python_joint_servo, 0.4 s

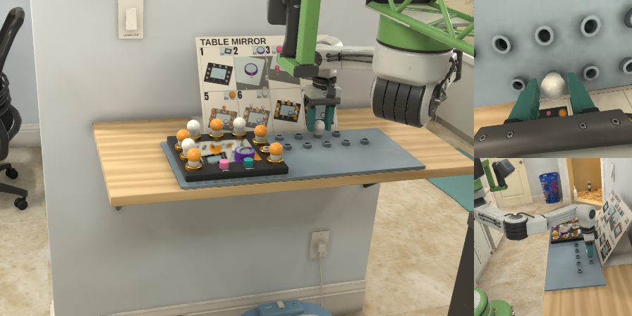R joints 49 87 -98 94 86 -82 45, 902 -96 45, 0 0 -100, 0 100 0, 44. Torso joints 405. Base. Camera -710 668 730, 87 -28 -41, -28 -96 5
arm.servo_j([0.857, 1.513, -1.719, 1.637, 1.505, -1.428, 0.788])
arm.gripper.move(0.044)
torso.move(0.405)
base.move(0.000, 0.000, 0.000)

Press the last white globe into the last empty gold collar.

arm.servo_j([0.858, 1.513, -1.719, 1.640, 1.504, -1.429, 0.790])
arm.gripper.move(0.000)
